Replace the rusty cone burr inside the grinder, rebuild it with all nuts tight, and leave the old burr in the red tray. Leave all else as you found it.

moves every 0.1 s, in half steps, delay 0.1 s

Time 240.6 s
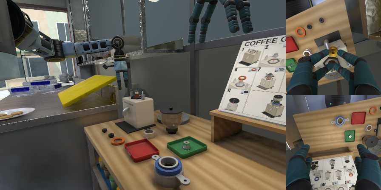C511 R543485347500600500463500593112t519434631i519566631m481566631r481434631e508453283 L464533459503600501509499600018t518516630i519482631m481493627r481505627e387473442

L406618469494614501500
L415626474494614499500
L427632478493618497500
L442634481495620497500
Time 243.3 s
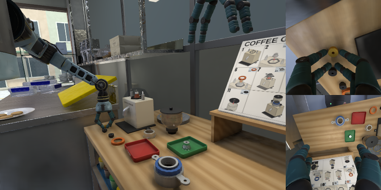C511 R543485347500600500463500593112t519434631i519566631m481566631r481434631e508453283 L444578453501600492599500514034t518524631i519475631m481482629r481517629e383478441

L498494498t500501500m500493502r500508502
L498478498m500496501
L500454498t500499500i500502500m500497501r500503501
L502418498500496498500
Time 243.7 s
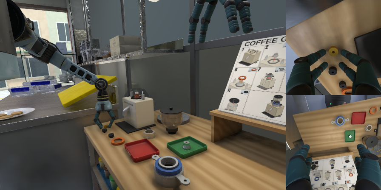C511 R543485347500600500463500593112t519434631i519566631m481566631r481434631e508453283 L444573453501600492599500514033t518525631i519475631m481477631r481523631e382476441

L502384498498492498500
L506360499498488498500
L510350498496486499500
L518346501496484499500
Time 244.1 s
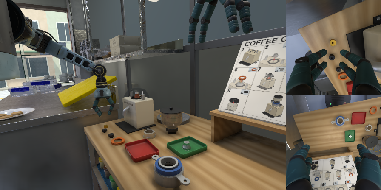C511 R543485347500600500463500593112t519434631i519566631m481566631r481434631e508453283 L445553453503600492598499520032t518524631i519476631m481476631r481524631e378462440

L527346502494484499500
L543350503494480499500
L562360506494478499500
L587378510494478499500
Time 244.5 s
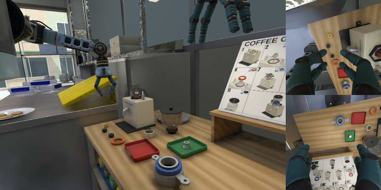C511 R543485347500600500463500593112t519434631i519566631m481566631r481434631e508453283 L454524454505599489594498533031t518524631i519476631m481476631r481524631e377458439

L610400514494480499500e607630525
L628432515494480499500
L642462515496482499500
L641502509496482499500
